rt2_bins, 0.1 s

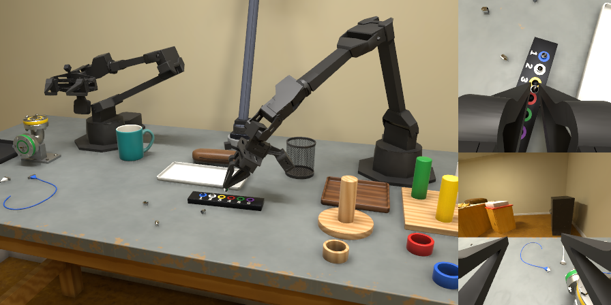R 258 -487 212, 98 14 -12, 14 -99 -2, 66. L 378 70 49, 17 -47 -86, -95 -33 -1, 9. Camera 1332 378 506, -89 -29 -35, -30 95 -1

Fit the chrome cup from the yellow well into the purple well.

0 128 128 128 128 128 128 0 129 141 127 129 128 133 230
